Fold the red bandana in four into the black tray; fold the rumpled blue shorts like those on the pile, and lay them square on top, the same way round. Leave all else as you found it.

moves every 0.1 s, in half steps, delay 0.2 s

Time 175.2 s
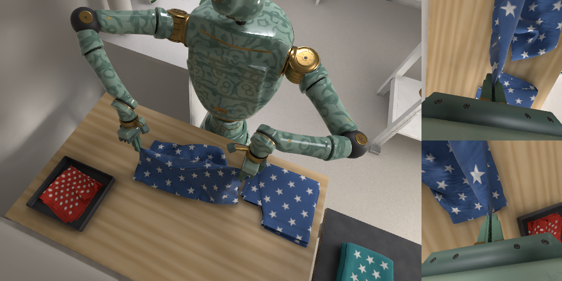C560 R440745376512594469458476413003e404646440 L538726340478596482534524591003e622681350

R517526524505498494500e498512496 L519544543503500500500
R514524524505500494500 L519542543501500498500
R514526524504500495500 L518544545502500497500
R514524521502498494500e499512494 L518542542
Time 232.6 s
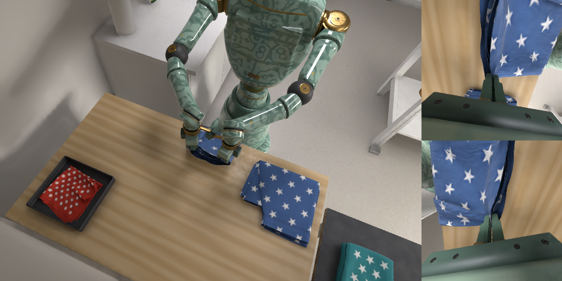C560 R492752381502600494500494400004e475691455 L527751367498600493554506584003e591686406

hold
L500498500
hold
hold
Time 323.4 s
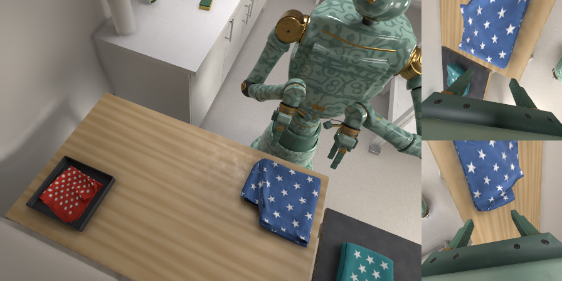C560 R575732380479582447468443424082e559735451 L630732357478582447532557576082e707697356

R474456487523502493510e370362426 L497454478519500492510
R481456488522502492500e417380444 L499454479518500494500
R487460490516502492504e449410465 L499460482515498494504
R489470491512500494500e469440478 L498470486511498496500
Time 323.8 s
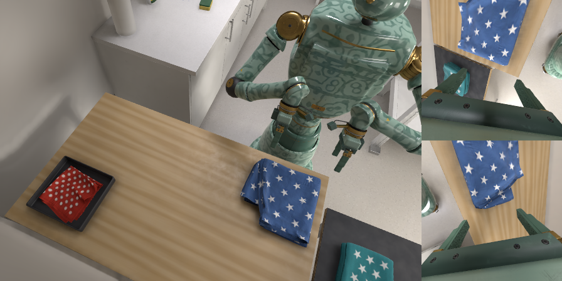C560 R572722377482589458466454418105e532709436 L629722353483589458535545582106e706687352

R492482494508500496500e484464488 L497482490507500498500
R497492498 L501492496
hold
L500498503500500500500
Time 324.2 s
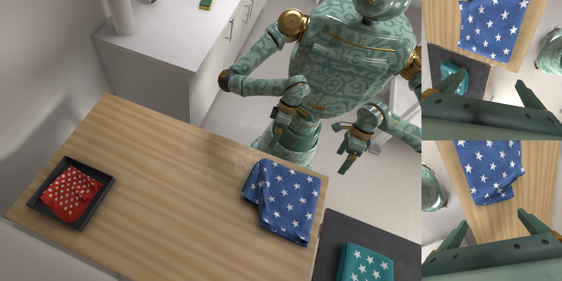C560 R570717375486593465464463414109e528700432 L629717350486593465536538586110e705683351

hold
hold
hold
hold
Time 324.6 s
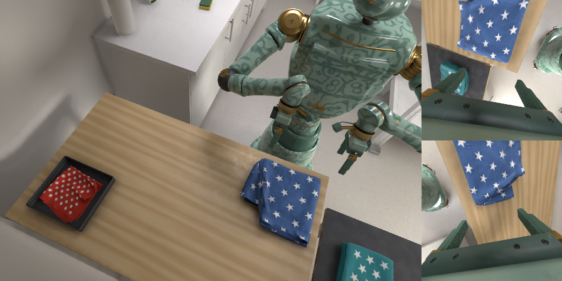C560 R570717375486593465464463414109e528700432 L629717350486593465536537586110e705683350

hold
hold
hold
hold
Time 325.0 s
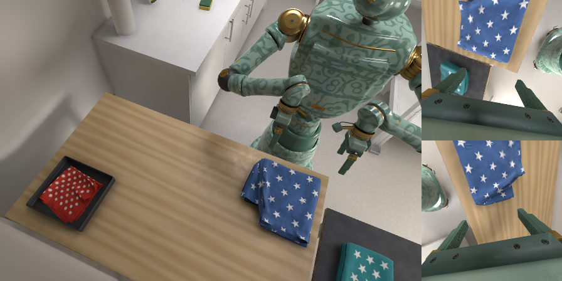C560 R570717375486593465464462414109e528700432 L629717350486593465536537586110e705683350

hold
hold
hold
hold
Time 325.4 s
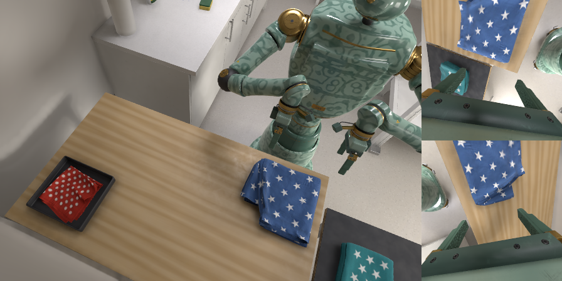C560 R570717375486593465464462414109e528700432 L629717350486593465536537586110e705683350

done
